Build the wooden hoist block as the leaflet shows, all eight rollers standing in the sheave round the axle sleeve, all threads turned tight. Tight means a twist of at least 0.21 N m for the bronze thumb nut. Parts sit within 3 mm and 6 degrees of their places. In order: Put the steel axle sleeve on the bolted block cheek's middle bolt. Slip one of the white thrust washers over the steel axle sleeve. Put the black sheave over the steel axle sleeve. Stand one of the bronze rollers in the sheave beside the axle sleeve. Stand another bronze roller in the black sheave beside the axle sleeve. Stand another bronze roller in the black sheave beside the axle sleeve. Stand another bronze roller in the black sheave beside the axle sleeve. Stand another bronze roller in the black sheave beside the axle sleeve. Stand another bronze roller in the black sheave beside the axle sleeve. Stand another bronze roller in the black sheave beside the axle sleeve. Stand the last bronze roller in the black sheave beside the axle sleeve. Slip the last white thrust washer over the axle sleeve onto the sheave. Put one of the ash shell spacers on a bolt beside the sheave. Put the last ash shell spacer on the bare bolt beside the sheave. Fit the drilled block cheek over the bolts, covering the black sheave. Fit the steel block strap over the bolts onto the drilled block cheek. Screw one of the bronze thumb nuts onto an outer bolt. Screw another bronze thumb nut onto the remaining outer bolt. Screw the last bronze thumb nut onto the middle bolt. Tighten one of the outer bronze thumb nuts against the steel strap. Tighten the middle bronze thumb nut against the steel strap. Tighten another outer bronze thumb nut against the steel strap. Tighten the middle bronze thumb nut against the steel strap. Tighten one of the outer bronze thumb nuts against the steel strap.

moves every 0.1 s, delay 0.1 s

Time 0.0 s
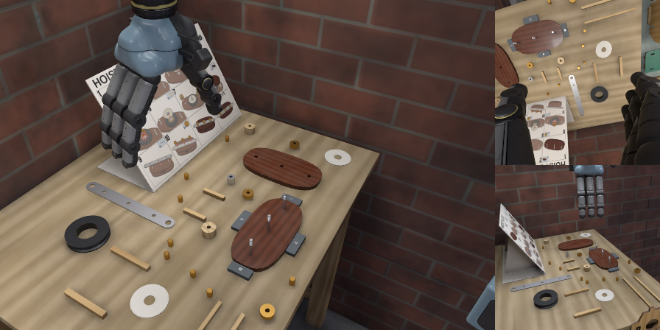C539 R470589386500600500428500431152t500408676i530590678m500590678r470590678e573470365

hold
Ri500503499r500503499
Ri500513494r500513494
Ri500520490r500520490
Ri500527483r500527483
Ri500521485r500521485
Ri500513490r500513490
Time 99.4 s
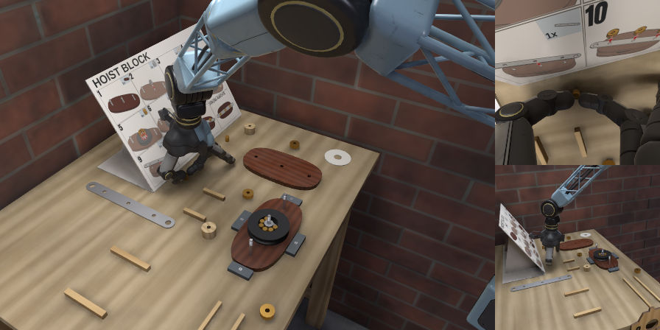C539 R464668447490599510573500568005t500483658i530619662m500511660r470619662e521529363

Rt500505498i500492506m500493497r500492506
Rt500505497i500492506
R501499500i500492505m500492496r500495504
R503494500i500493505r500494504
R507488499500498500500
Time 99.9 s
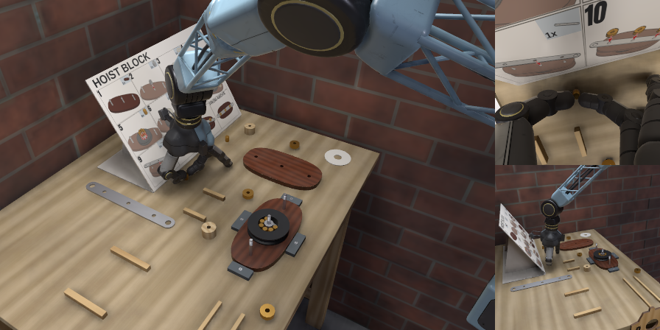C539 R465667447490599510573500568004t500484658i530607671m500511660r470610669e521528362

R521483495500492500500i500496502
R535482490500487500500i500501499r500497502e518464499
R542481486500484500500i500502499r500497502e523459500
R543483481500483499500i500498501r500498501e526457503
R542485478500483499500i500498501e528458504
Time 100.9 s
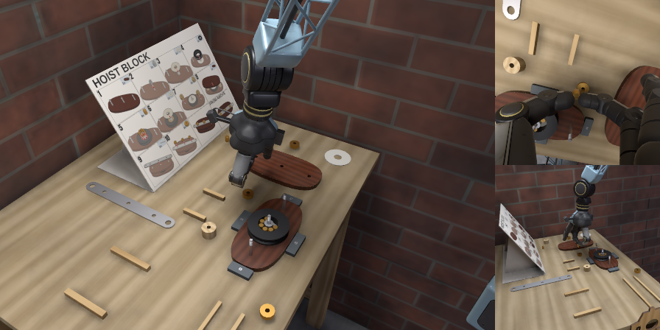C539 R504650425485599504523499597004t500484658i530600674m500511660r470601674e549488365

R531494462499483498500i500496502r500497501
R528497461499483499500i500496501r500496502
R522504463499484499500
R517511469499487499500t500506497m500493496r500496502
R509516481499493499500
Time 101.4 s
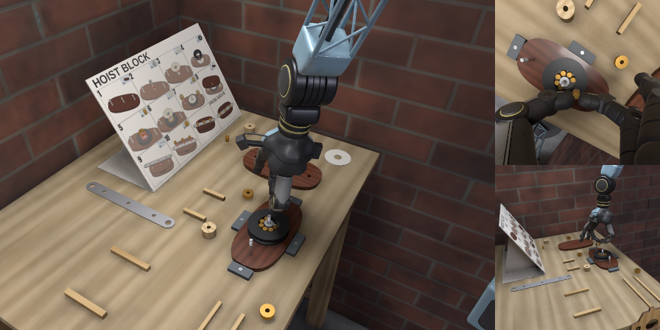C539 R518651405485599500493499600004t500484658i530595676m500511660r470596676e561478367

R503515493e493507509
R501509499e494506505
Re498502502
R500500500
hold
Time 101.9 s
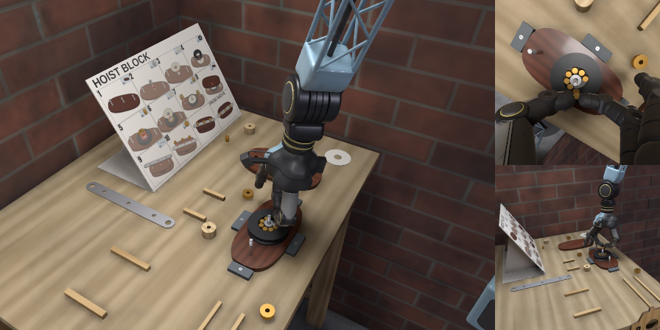C539 R519655403486599499491500600004t500484658i530595676m500512660r470595676e559480370

hold
R500502500
R500504500
R500506501
R500506501
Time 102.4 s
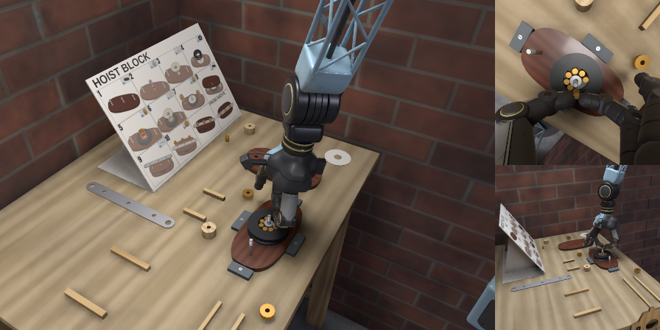C539 R518657403486599499491500600004t500484658i530595676m500512660r470595676e558481371

R501505501
R501504501
R500503500500499500500
R500502500
R500502500
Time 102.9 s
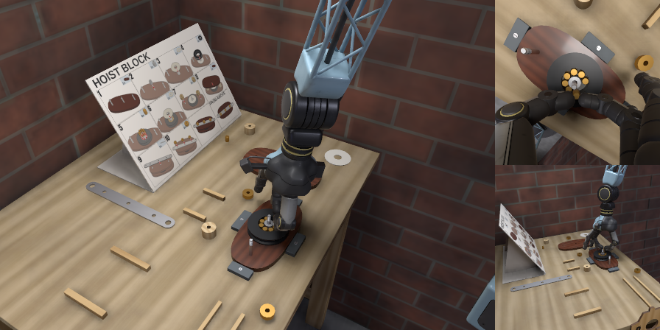C539 R518659403486599499491500600004t500484658i530595676m500512660r470595676e557483373

R501503500
R500503500
R500503500
R500503500
R500503500
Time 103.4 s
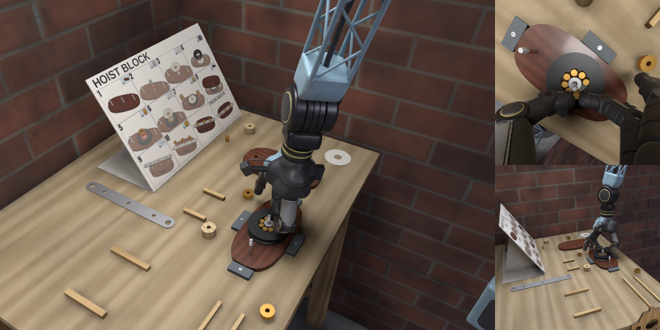C539 R518661403486599499491500600004t500484658i530595676m500512660r470595676e557484375

R500502500
hold
hold
Rt500505497m500494497
Rt500502499m500497499
Rt500499500m500501500
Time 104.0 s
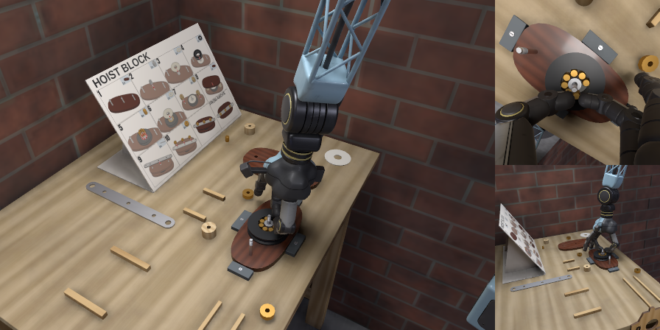C539 R518661403486599499491500600004t500484658i530595676m500512661r470595676e557484376

hold
hold
Rt500497500i500511495m500504500r500511494
Rt500496500i500516491m500505500r500517491
Rt500497500i500520488r500519489
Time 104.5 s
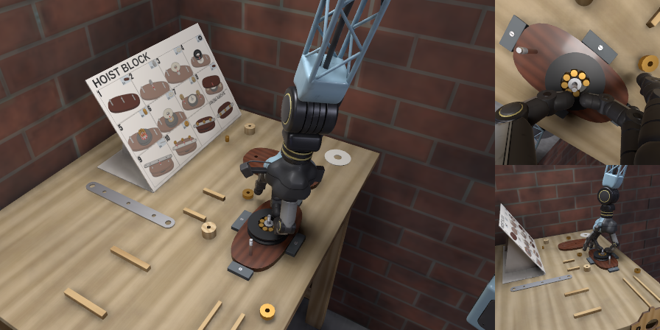C539 R518661403486599499491500600010t500481658i530604672m500515660r470605672e557484376

Rt500499500i500518488r500515490
Ri500513490r500512490
Ri500508494
Rr500505496
Ri500502498r500505496
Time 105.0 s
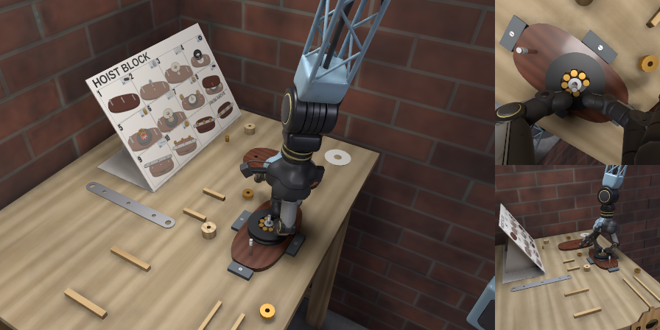C539 R518661403486599499491500600014t500480658i530625657m500517660r470621660e557484376

Rr500505496
Ri500501499
Ri500503497m500501500
R500493500t500499500i500503497m500502500
R500485501i500504496
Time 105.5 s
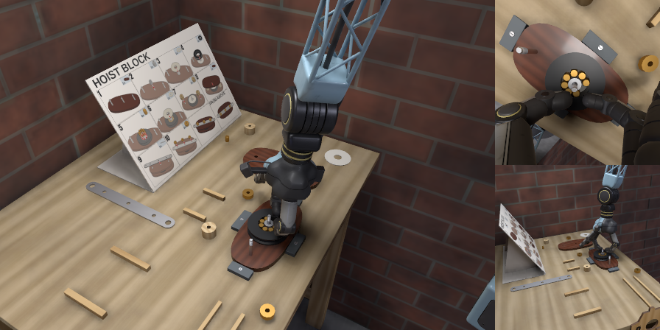C539 R518660403486599499491500600014t500480658i530621660m500518660r470624657e557483375

R501479512i500503497
R501478528t500499500
R499482542
R497488551i500503497
R494494555e493512516
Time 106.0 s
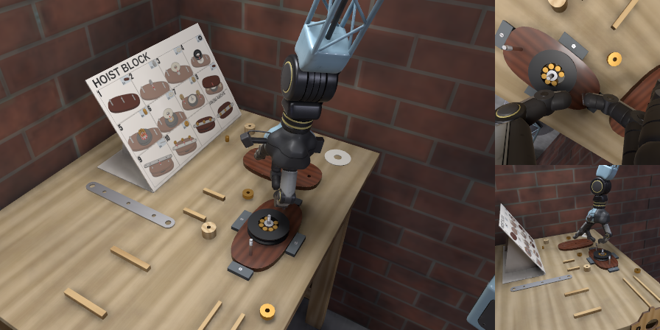C539 R518650420486599498491500600016t500479658i530619662m500519661r470624657e560481374

R492497556i500503497
R489499553500502500500i500503497
R487499550501504500500i500506494
R487500545501509501500
R487501539501516501500
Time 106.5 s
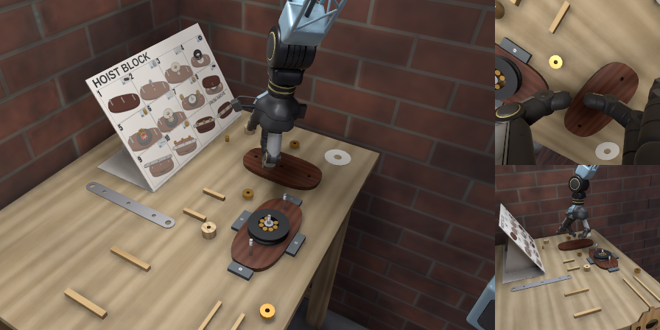C539 R511650448486599499498501600017t500479658i530618663m500519661r470625657e554491384

R487502537501519500500
R485503535501519501500
R484504534501519501500e480524503
R484504534501519501500
R481505533501519500500
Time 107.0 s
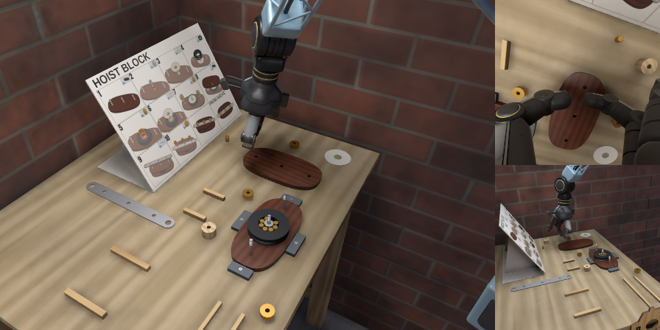C539 R502652469487599505537500593017t500479658i530619662m500519661r470625657e543503387

R481506533501519500500
R480508532501519501500
R479509530501519501500
R479512528501518501500
R480516524501517501500
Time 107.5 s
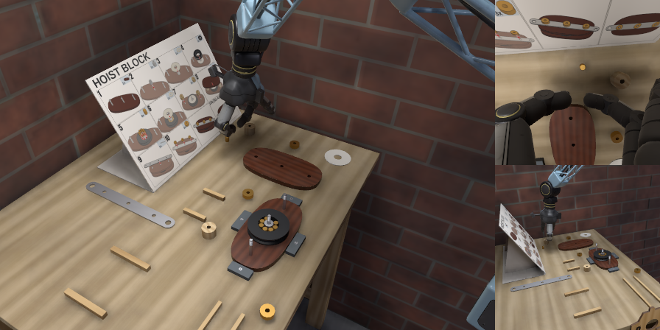C539 R492656485490599509565500576017t500479658i530619662m500519661r470625657e534521390

R486518516501511501500
R494517508501505501500
R499510503
hold
R500500499
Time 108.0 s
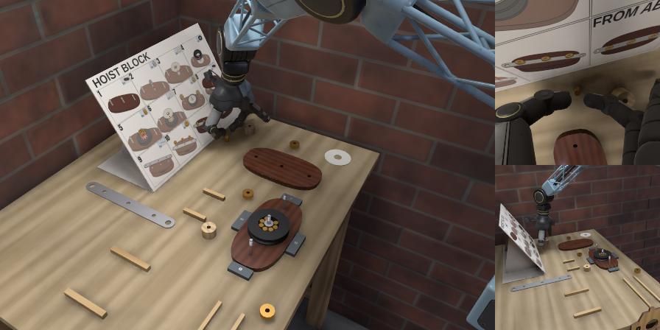C539 R488663490490599511573500568017t500479658i530619662m500519661r470625657e531530393

hold
R500500500
R500503500
R501507500
R501510500e496509501
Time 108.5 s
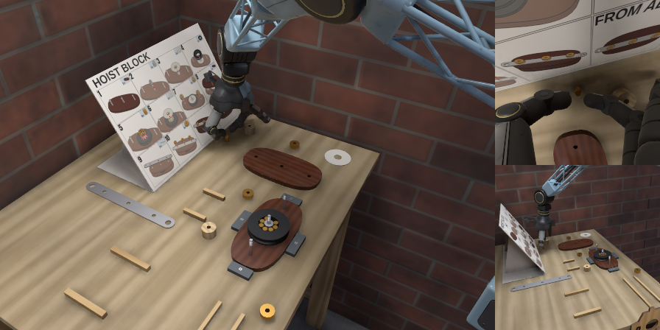C539 R488665489490599511573500568017t500479658i530619662m500519661r470625657e530531393

R500510500
R500507500
hold
hold
hold
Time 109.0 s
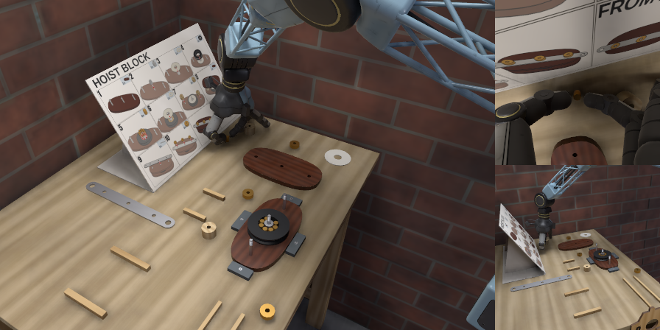C539 R488668489490599511573500568017t500479658i530619662m500519661r470625657e530533393

Rt500501500m500498500
Rt500504500m500495500
Rt500505500m500494500
Rm500494499
Rt500504500m500494499
Rt500504500m500495500
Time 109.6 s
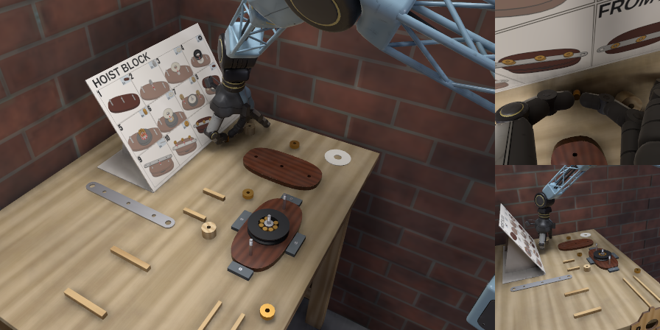C539 R488668489490599511573500568005t500484658i530619662m500512660r470625657e530533393

Rt500500499m500498499r500499500
Rt500501498i500503497m500496497r500496503
Ri500501500r500493506
Rt500504498i500499501m500495498r500494505
Ri500497502m500494498r500492506
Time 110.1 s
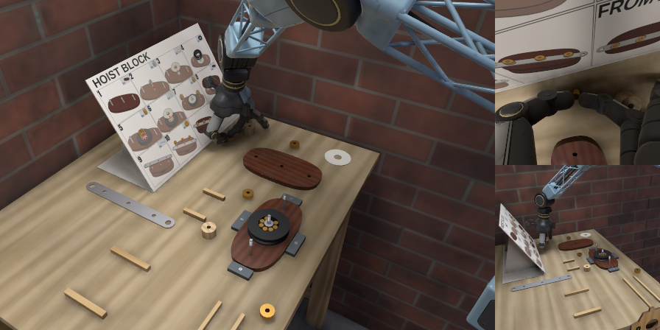C539 R488668489490599511573500568005t500483658i530618663m500511660r470618662e530533393

Rt500505498i500495504m500493497r500492506
Ri500494505r500492505
R500500500i500493505m500492496r500492505
R500494499t500505497i500495503r500492505
R501485497i500496502r500492505
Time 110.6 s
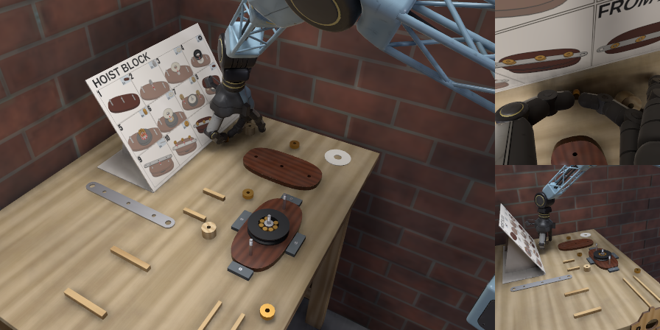C539 R488667489490599511573500568004t500484658i530609669m500511660r470607670e530532393

R505474486i500496503r500492505
R510469472i500493504r500492504
R513472459i500495503
R515480451499500499500i500499500
R516488447i500498501r500497501e506467464
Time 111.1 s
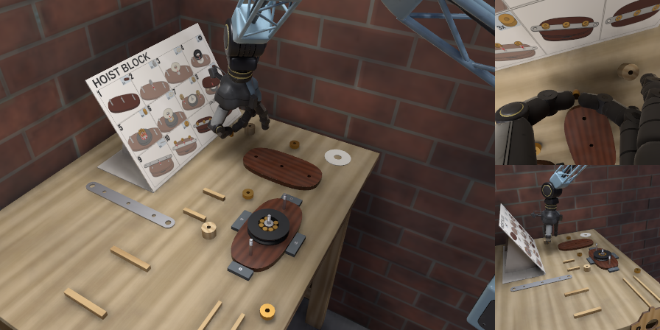C539 R494653473490599511573500568004t500484658i530603673m500511660r470596676e533514380

R517493447e506471464
R515496452499504499500
R513497460499510499500
R510499467499515499500
R509500472499518500500
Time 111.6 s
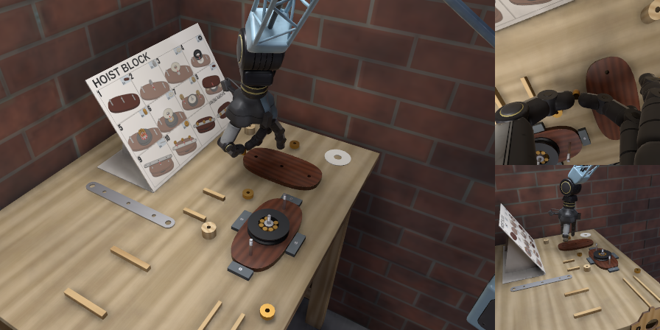C539 R502651449491599512582500558004t500484658i530601674m500511660r470594676e536502362

R507500474500519500500
R508500475500519499500
R508501473499519499500
R508501474500519500500
R508501475500519500500e495506466
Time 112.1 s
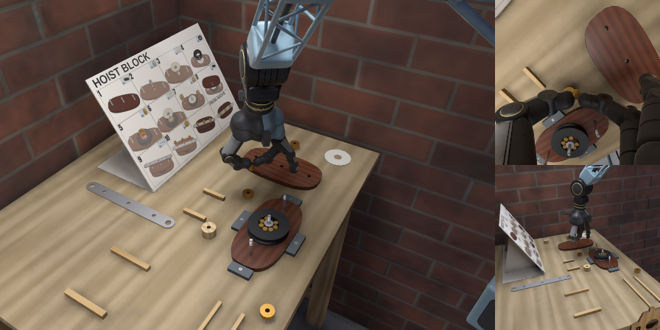C539 R506651435496599514597501524004t500484658i530601674m500511660r470594676e534502346

R508501474500519500500e494508466
R507502474500519499500e496507468
R508502475500519499500e497507471
R508503475499519500500e497508471
R507503475499519500500e497508471
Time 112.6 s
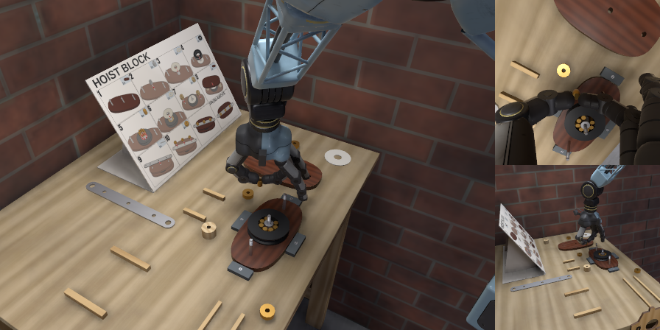C539 R511652421501599514599501487004t500484658i530601674m500511660r470594676e533505329

R508503475500519500500
R508504475500519500500
R507505477500518500500
R506506479500516499500
R505510484499511499500
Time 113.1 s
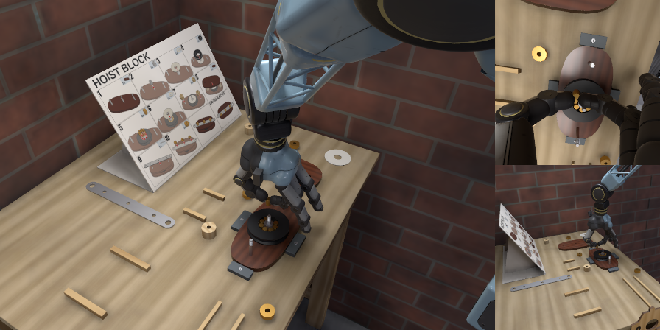C539 R515654408506599513589500454004t500484658i530601674m500511660r470594676e532509315

R504513490
R502510496
hold
hold
hold
